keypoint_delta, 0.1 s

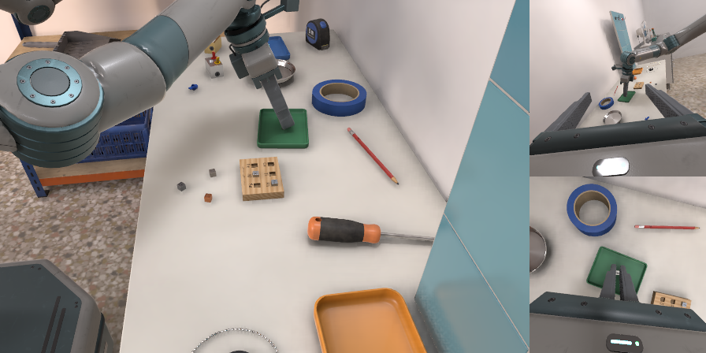R 31 447 710, 35 93 6, 19 -1 -98, 9. L -190 211 1028, 56 14 -82, -83 18 -53, 128. Camera 473, -1 64 77, 100 2 0

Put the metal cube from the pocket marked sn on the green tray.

R500501499501500497499500506 L500500500501500500501500500
